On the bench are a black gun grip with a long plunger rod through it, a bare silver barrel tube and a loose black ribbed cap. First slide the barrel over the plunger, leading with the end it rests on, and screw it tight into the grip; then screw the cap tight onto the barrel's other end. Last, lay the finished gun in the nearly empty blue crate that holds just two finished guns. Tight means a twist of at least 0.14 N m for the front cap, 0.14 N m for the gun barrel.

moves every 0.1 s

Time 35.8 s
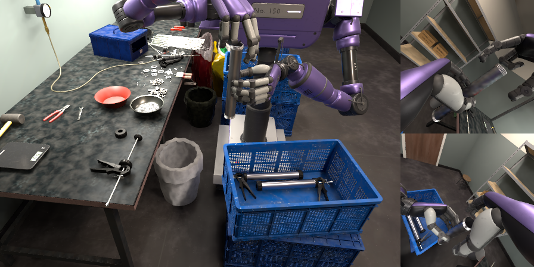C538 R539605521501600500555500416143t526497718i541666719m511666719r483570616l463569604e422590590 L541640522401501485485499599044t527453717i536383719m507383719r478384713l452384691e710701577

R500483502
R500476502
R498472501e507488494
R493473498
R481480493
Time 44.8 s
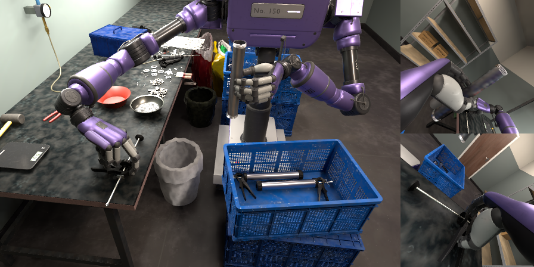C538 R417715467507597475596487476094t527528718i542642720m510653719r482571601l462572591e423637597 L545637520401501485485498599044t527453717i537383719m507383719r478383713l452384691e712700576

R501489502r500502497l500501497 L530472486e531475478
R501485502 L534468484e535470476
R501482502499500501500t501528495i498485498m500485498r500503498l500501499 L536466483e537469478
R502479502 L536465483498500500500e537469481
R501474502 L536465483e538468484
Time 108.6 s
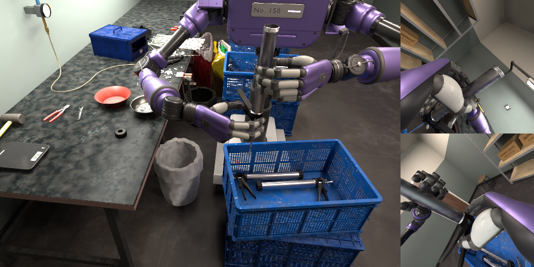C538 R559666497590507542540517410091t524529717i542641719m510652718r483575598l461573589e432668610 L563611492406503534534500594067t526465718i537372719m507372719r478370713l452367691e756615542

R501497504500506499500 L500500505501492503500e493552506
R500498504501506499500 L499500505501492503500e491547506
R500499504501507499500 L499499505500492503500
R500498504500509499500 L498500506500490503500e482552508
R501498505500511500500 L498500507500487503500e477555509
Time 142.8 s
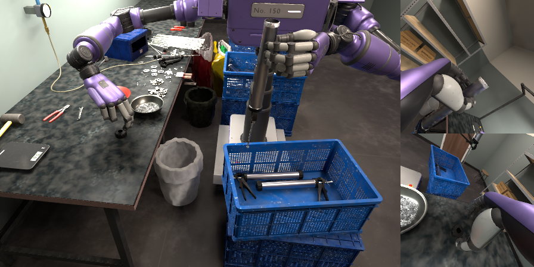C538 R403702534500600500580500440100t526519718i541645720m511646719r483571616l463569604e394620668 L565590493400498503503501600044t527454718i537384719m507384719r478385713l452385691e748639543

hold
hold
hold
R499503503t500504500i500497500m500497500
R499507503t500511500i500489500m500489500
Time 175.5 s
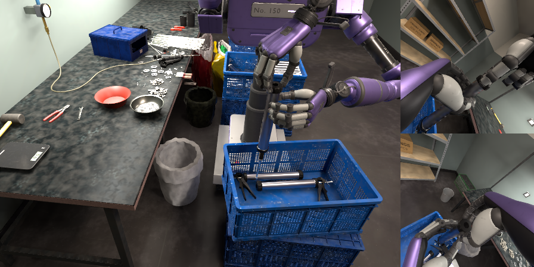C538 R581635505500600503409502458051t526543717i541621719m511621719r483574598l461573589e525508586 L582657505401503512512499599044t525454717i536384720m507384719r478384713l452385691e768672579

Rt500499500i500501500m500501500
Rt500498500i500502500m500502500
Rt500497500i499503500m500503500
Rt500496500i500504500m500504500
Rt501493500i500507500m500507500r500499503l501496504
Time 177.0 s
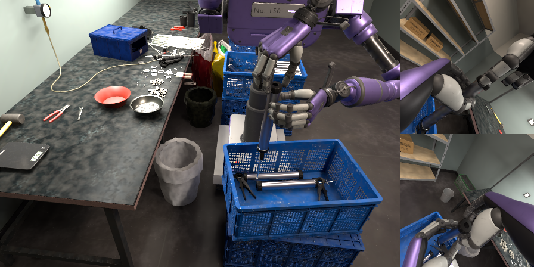C538 R581635505500600503410501456069t526534718i541629719m511630719r483572614l462569604e524508586 L582657505401503512512499599044t525454717i536384720m507384719r478384713l452385691e768672579

R500499502500478499500e455523476
R498500502500471499500e438532471
R499500502500467498500e433533476
R500500501500464497500
R500499502500461497500
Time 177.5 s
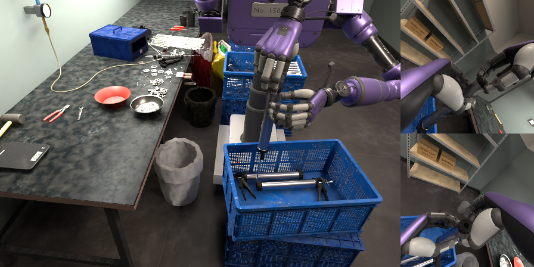C538 R581635505498600503448502414069t526534718i541629719m511630719r483571616l463568604e494517579 L582657505401503512511499599044t525454717i536384720m507384719r478384713l452385691e768672579

R500498503500459496500e433526500
R499499503500459496500
R499499502500463496500e439537499
R499499501500467496500
R499499502500469496500e454539498
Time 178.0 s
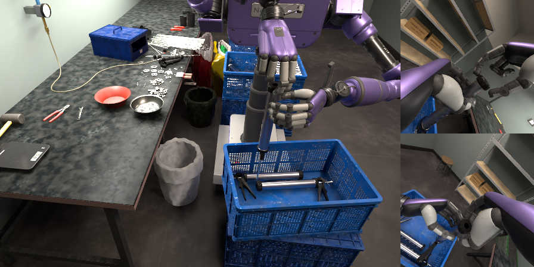C538 R581635505497600503522504403069t526534718i541629719m511630719r483571616l463568604e463530582 L582657505401503512512499599044t525454717i536384720m507384719r478384713l452385691e768672579

R499498502500471495500
R499498501500473496500
R499499501500475496500e476538492
R499500501500476496500
R500499501501475497500
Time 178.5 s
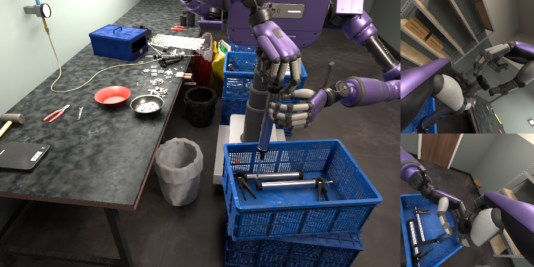C538 R581635505499600502570502429069t526534718i541629719m511630719r483571616l463568604e448546582 L582657505401503512512499599044t525454717i536384720m507384719r478384713l452385691e768672579

R499499501501475497500
R500500501501476497500e497541482
R500500501501476497500
R500499502501474498500
R500500501501472499500
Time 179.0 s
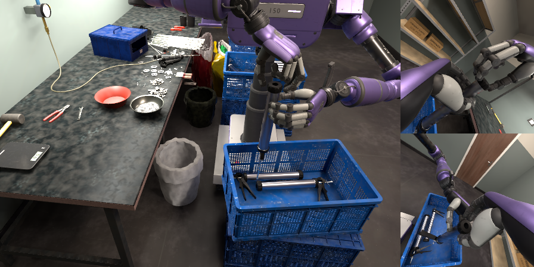C538 R580635505500600501596500472069t526534718i541629719m511630719r483571616l463568604e445564575 L582657505401503512512499599044t525454717i536384720m507384719r478384713l452385691e768672579

R501501501502471499500e524537472
R501501501502469499500
R501500501502465500500e544527467
R501500501502462501500
R502500501501459501500e564518465 Lt504472493
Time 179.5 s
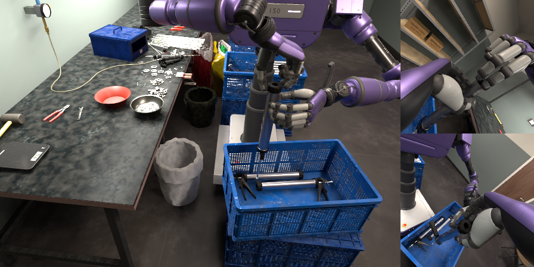C538 R580635505503600501593497538069t526534718i541629719m511630719r483571616l463568604e459579562 L582657505401503511511499599044t525454717i536384720m507384719r478384713l452385691e768672579

R502501502501457502500e574511466
R502501502501457503500e579500471
R503500502500458503500e578494477
R503500502499465504500
R502499503499473505500e560496487
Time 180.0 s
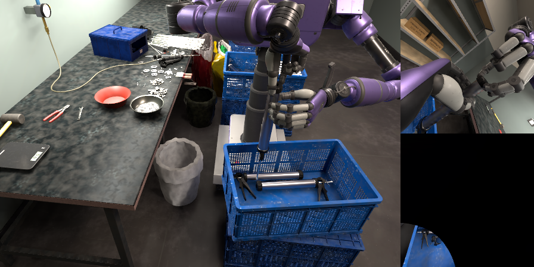C538 R580635505505600503537495593069t526534718i541629719m511630719r483571616l463568604e488581550 L582657505401503512512499599044t524454717i536384720m507384719r478384713l452385691e768672579

R501500503499477505500e551483494
R502499502498477504500e549462500
R502498502498477503500e549451506
R501496502498483502500e543459507
R500497501498492502500e529483503
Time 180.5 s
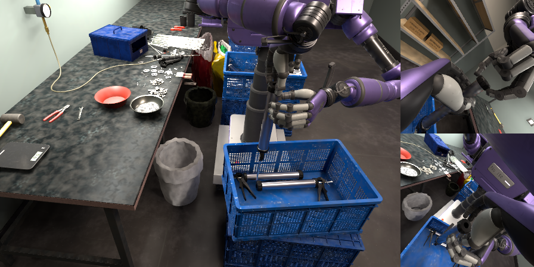C538 R581635505503600504496496600069t526534718i541629719m511630719r483571616l463568604e506561552 L582657505401503512512499599044t524454717i536384720m507384719r478384713l452385691e768672579

R499498501
hold
hold
hold
Rt500502500i500498500m500498500
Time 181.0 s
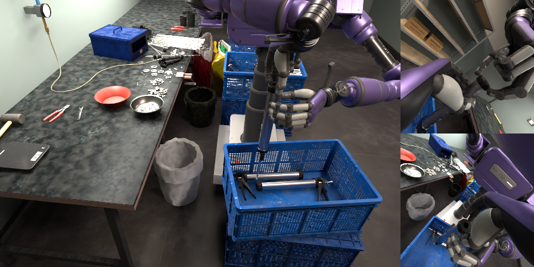C538 R580635505501600503494497600069t526534718i541629719m511630719r483571616l463568604e507559552 L582657505401503512512499599044t524454717i536384720m507384719r478384713l452385691e768672579

Rt500511500i500490500m500489500
Rt500512500i500489500m500488500
Rt500511500i500489500m500489500
Rt500500499i500502499m500501499
Rt500506498i499501499m500500498r500500496l501501497
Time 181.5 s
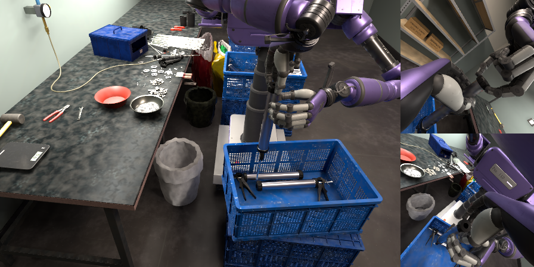C538 R580635505501600503494497600054t526541718i542621720m511621720r483571616l463568604e507558552 L582657505401503512512499599044t524454717i536384720m507384719r478384713l452385691e768672579

Rt501512497i499498499m500497498r500500495l501501495
Ri499495499m500495498r500500495
Rt501512498i500493499m500493498r500500495l501501496
Rt501512498m500492498r499501495l501501496
Rr499501495l501501496
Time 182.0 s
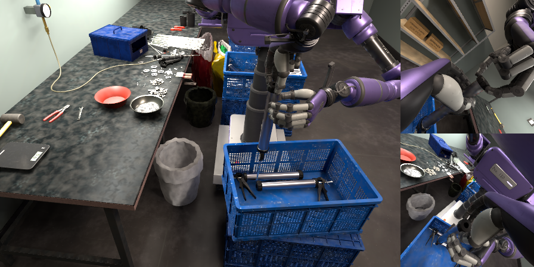C538 R580635505501600503494497600052t527543717i542621719m511621719r483571608l463570597e507559552 L582657505401503512512499599044t524454717i536384720m507384719r478384713l452385691e768672579

Ri499494499r499501495l500501496
Rm500494498r500501495l500501496
R500499502500501500500
R500499502500509501500r500501496l500501496
R500499502500520501500
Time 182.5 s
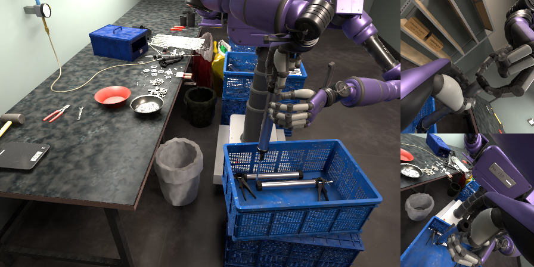C538 R580635505500600503500497600052t526543717i541621719m511621719r483572601l462571592e506559552 L582657505401503512512499599044t524454717i536384720m507384719r478384713l452385691e768672579

R499499502500528500500r499502497l500502498e480508499
R499499502500533499500e467514500
R499498502500537499500t501513498r499503498l500501499
R499499502500540498500
R499497501500543497500e446502515
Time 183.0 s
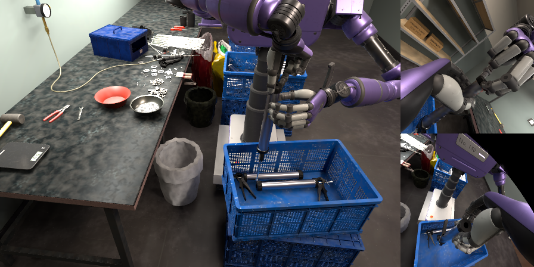C538 R580636505496600502561500579052t526542717i541621719m511621718r482575598l461573589e485558557 L582657505401503512512499599044t524454717i536384720m507383719r478383713l452385691e768672579

R499497502500545497500e445494522
R499497502499546497500e446489527 Lt506471492m500508497r501505499
R499498502498546497500e452483531
R499498503498541496500e465478530
R499497503498535496500
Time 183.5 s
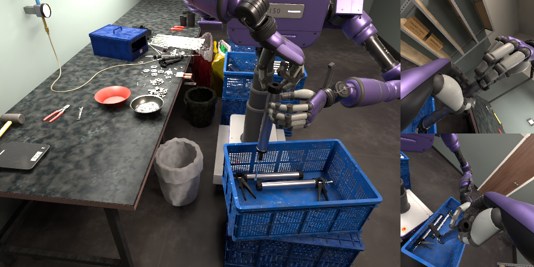C538 R580636505497600504600502504052t526542718i541621719m511621718r482575598l461573589e461542575 L582657505401503512512499599044t524454717i536384720m507384719r479384713l452385691e768672579

R500497502498532498500e490472525
R500499502498530499500
R501498503498526500500
R501498503498524500500e517471515
R501498502497524501500e522472513
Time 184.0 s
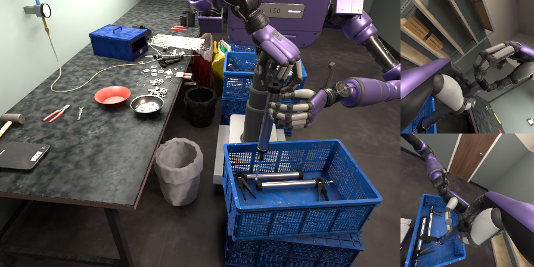C538 R580635505501600505586502449052t526543718i541621719m511621718r482575598l461573589e463519592 L582657505401503512512499599044t524454717i536384720m507384719r479384713l452385691e768672579

R501499502498524502500e531470512
R502498502498523502500e542467513
R502498503498523502500e552466515
R502498503498523502500e560467516
R502498502498523503500t503513497m499494499e566471515
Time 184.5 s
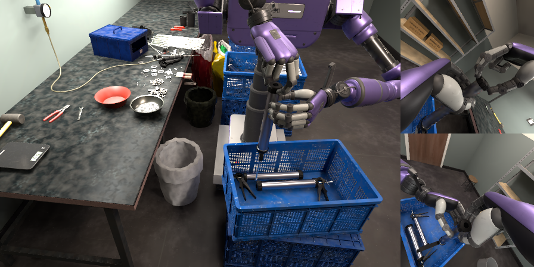C538 R580636505503600505553502416052t526543717i541621719m511621719r482575598l461573589e486497606 L582657505401502512512499599044t524454717i536384720m507384719r479384713l452385691e768672579

R502499501499524504500e569477513
R501499501499526504500e567485510
R501499502498526503500e559492505
R501498502498526503500e548499498
R501499501499531504500e537507486
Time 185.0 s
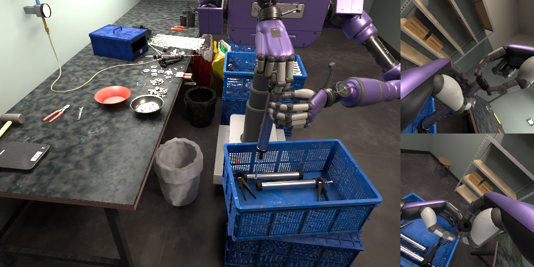C538 R580635505503600503506503400052t527543717i541621719m510621719r482575598l461573589e517486618 L582657505401502512512499599044t525454717i536384720m507384719r479384713l452385691e768672579

R502500501500536504500e524515471
R502500500501538503500e514522458
R502499500501539503500e508529447
R501500501502538503500e505536440
R502500500502535502500e503540439
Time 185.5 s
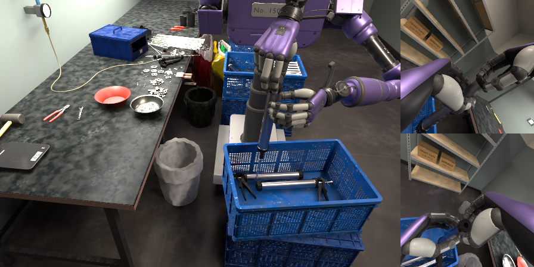C538 R580635505501600501436502423052t525543717i542621719m510621719r482575598l461573589e527493605 L582656505401503512512499599044t525454717i536383720m507384719r479384713l452385691e768671578

R502501500502531502500e501541442
R500500501503528501500e501541446
R500500502503520501500t508512498e500535458
R501500501502509500500
hold
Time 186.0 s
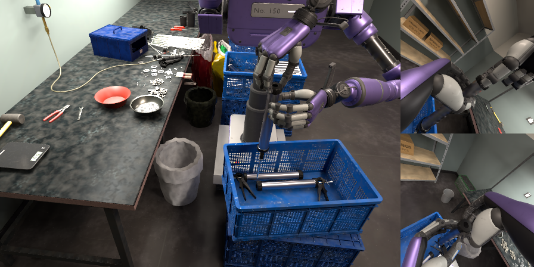C538 R580636505500600502410501457052t522543717i542621719m511622719r482575598l461573589e527506589 L582657505401503513513499599044t525453717i536383720m507383719r479383713l452385691e769671578

Rt510513498i498493499
hold
hold
hold
hold
